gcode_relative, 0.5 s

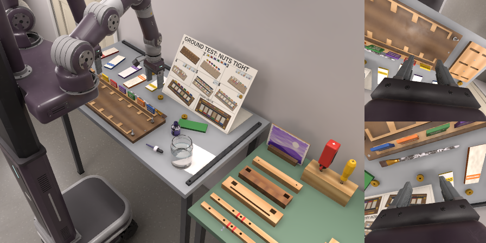R 475 -93 916, -1 -1 -100, 6 100 -1, 71. L 301 134 961, 0 -1 -100, -23 97 -1, 56. Base. Camera -353 -1056 1828, 54 50 -68, 70 -72 2

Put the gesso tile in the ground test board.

T1 G91 G1 X48.4 Y65.0 Z-32.8 A0.0 B0.1 C4.3 S70.6
T2 G91 G1 X-29.8 Y133.8 Z21.1 A0.1 B0.1 C5.7 S55.8
